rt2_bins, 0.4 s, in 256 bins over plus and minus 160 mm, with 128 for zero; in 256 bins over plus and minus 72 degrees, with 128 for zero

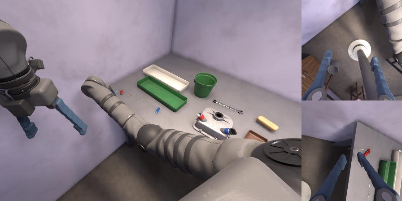R 750 -128 33, 49 -31 -81, 52 -64 56, 36. L 415 82 288, 0 0 -100, -41 -91 0, 124. Camera 92 -39 630, 62 -34 -70, -48 -88 0

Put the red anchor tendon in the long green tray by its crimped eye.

0 154 106 147 108 120 134 181 128 128 128 128 128 128 0
